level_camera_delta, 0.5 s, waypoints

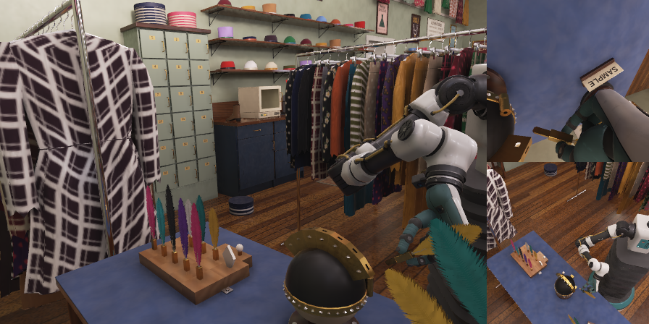R 276 295 542, -86 40 -32, 51 73 -46, 1, tips 15 36 124, 16 59 125, 7 45 65, -10 42 58, -22 41 52. Base. Camera 506, -1 21 98, 100 5 0

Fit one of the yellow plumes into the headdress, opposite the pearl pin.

R465494478500503511499t501506498i501494498m500500500r500500500l500500500 B500500500
